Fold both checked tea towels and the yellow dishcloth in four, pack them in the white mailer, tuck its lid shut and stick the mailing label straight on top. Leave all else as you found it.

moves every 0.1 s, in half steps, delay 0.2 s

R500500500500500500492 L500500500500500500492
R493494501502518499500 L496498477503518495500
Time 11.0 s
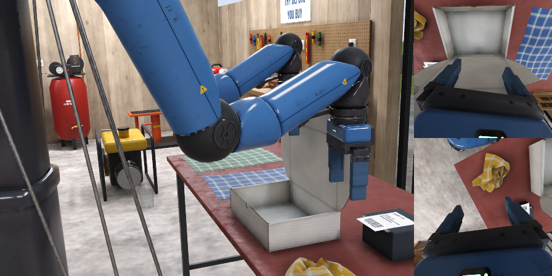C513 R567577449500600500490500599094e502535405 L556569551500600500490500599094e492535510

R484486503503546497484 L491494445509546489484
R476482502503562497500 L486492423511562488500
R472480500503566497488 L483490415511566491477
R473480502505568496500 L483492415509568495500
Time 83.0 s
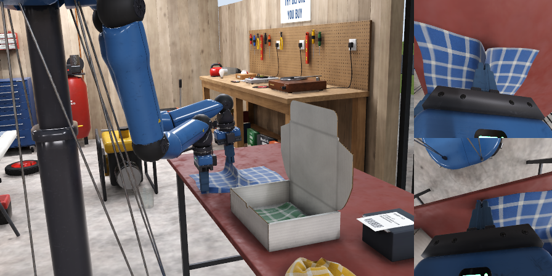C513 R490632610501600500477500597002e458571536 L516623659508600503596491528002e436572629

hold
hold
hold
hold
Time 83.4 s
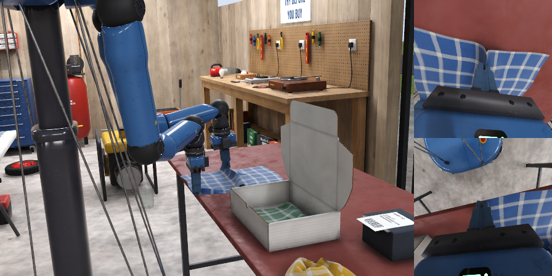C513 R485632608500600500477500597002e457572534 L513627660509600503596491528002e434572628

hold
R498500501500500500521
hold
R500500500
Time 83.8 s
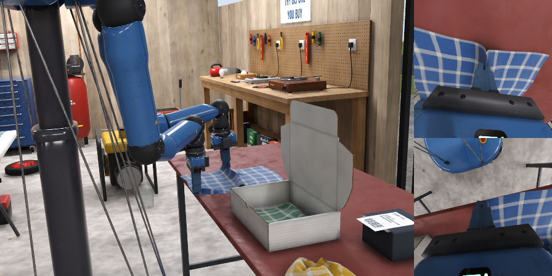C513 R485632608500600500477500597002e457572534 L513627660509600503596491528002e434572628

hold
hold
hold
R503486500500504500500
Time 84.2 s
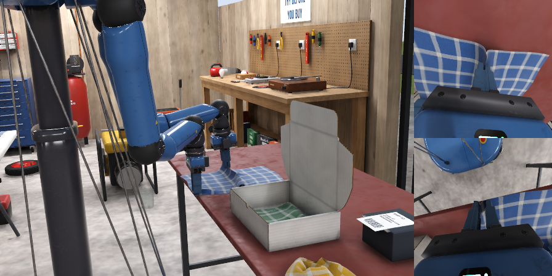C513 R485632609500600500477500597023e457572534 L513627660509600503596491528002e434572628

R507464502500508500500
R517450504500518500503
R530452508502532499500
R546460511502544499507
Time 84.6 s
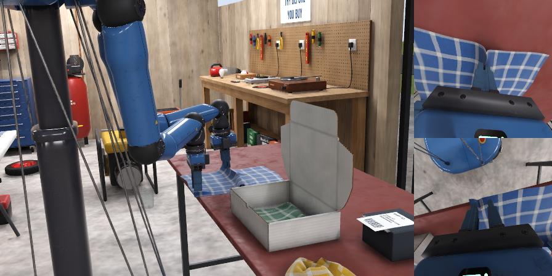C513 R486627609500600500481500598023e457572535 L513627660509600503596491528002e434572628

R557468512502556499500
R563470516502564499511
R565470516502568499500
R567472515502568499504
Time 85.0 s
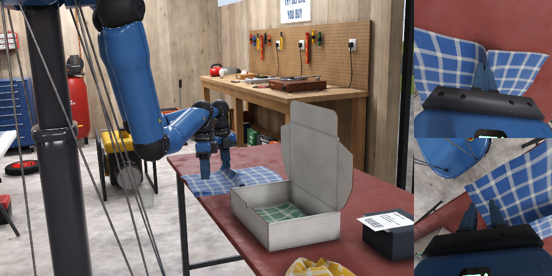C513 R495619611501600501512499599030e460571539 L513627660509600503596491528002e434572628

R567472515502568499500
R565472516503566497504
R565472516503566497500
R567470515502568499504
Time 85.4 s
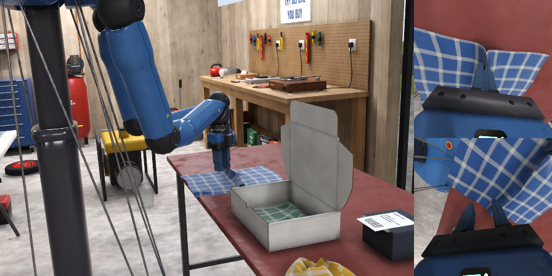C513 R510613614502600501561498580039e468568546 L513627660509600503596491528002e434572628

R567470515502568499500
R550478510502552499500
R522490505502524499500
hold
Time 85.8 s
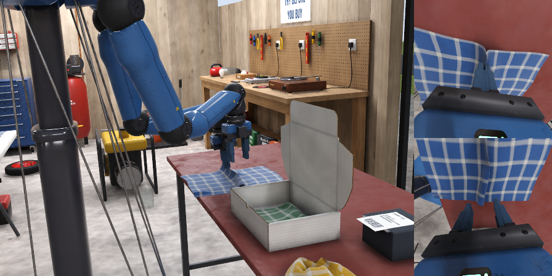C513 R525607618504600501592496539047e476563554 L513627660509600503596491528002e434572628

hold
hold
hold
R493540501500504503503
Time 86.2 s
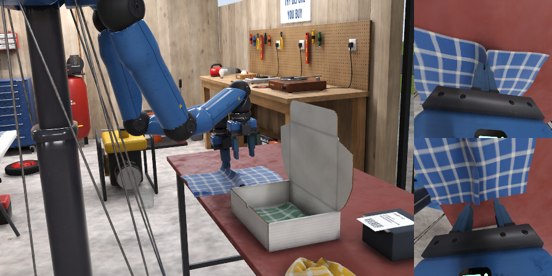C513 R528606618505600502596495529047e478562555 L513627660509600503596491528002e434572628

R486578499498508504504
R486590496497508505500
R487584497499508506500
R492572499
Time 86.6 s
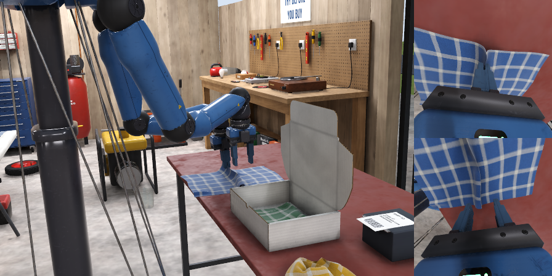C513 R526617618502600500597498525050e477562554 L513627660509600503596491528002e434572628

R496560498
R500542500
R500528500500502500500
R500514500
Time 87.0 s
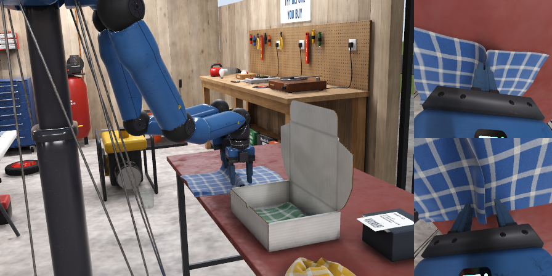C513 R524632618500600500597500522051e477562555 L513627660509600503596491528002e434572628

R499506498500500500500
hold
R499506498500500500490
R499506498500500500490
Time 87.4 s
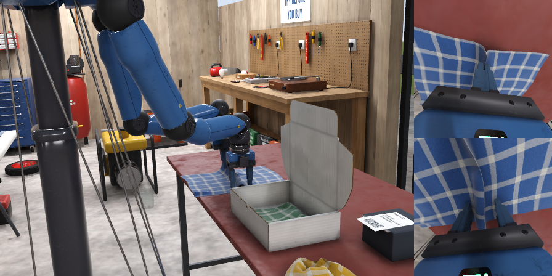C513 R525634618500600500598500522051e478561555 L513627660509600503596491528002e434572628

R499506498500500500490
hold
hold
R499506498500500500490
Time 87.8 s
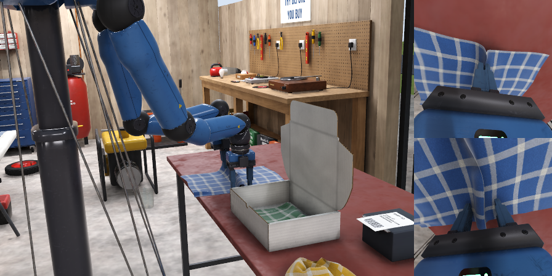C513 R525634618500600500598500522045e478562555 L513627660509600503596491528002e434572628

R499506498500500500490
R499506498500500500490
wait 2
R499506498500500500490
R499506498500500500490
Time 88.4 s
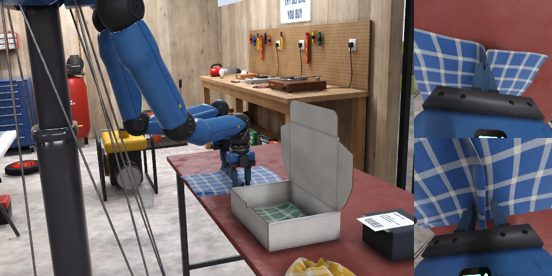C513 R525634618500600500598500522032e478562555 L513627660509600503596491528002e434572628

R497506497500500500503
hold
R499506498498500501490
R500506497498500501490
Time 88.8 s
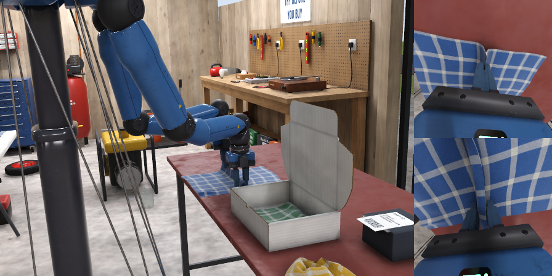C513 R524634618500600501598500522022e477562555 L513627660509600503596491528002e434572628

R500506497500500500490
R499506498500500500490
R497506497500500500490
R497506497500500500493
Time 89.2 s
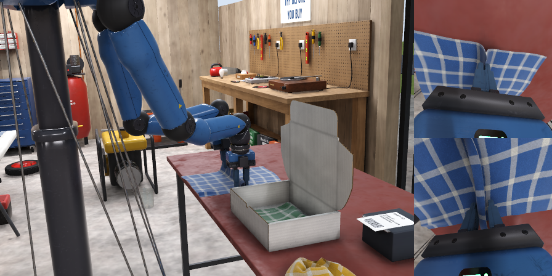C513 R525634618500600500598500522017e478562555 L513627660509600503596491528002e434572628

R499506498500500500493
R499506498498500501493
R499506498498500501495
hold
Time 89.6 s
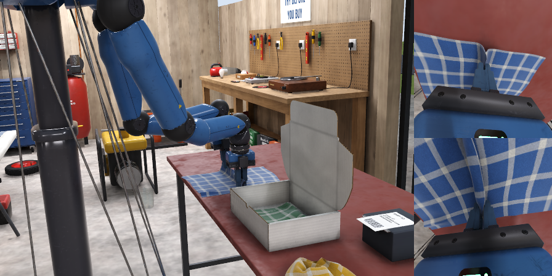C513 R524634618500600500598500522007e478562555 L513627660509600503596491528002e434572628

hold
hold
hold
hold
hold
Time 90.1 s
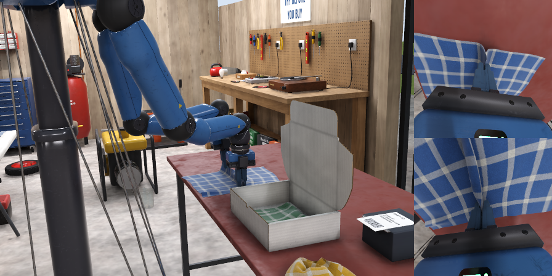C513 R525634618500600500598500522007e478561555 L513627660509600503596491528002e434572628

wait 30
R499474498502498499500 L500476500
R499438498500498497500 L500450500
R500412500501498494500 L502428499
R500404500502496493500 L500414497
R500400503502494493500 L500406500500500500500
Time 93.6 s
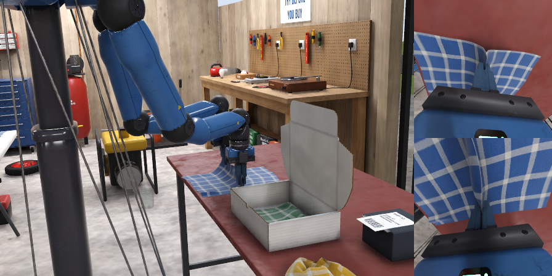C513 R524628618501600501597499522007e476563554 L513621660509600503596491528002e434572628

R504400507501492494500 L503404503500498497500
R514408517501488494500 L508414509502494490500
R524424529502484493500 L514426517507488484500
R537440545502476493500 L518442524507478484500
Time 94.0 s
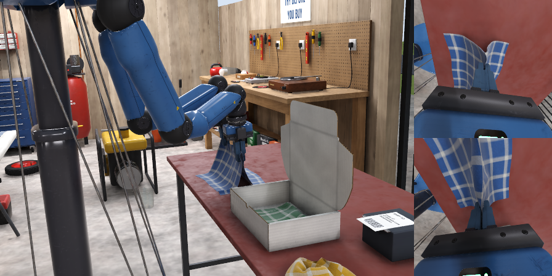C513 R525603619507600503596493528007e477562555 L513599660511599504595488529002e439571630

R547454557501470494500 L520456533504472486500
R561468569503466495500 L522470539501466492500
R568480579505462496500 L526480543499462496500
R571484582505460496500 L526486546500460497500
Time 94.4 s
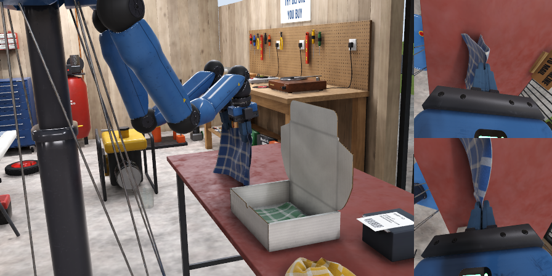C513 R533592628510599505590488543007e482556563 L517588665520597510588477542002e441570631

R568484579505460496500 L523486543500462497500
R558486566505466496500 L518486534500466497500
R546488552503472495500 L512490527499472498500
R538490546503474495500 L511492522500476500500
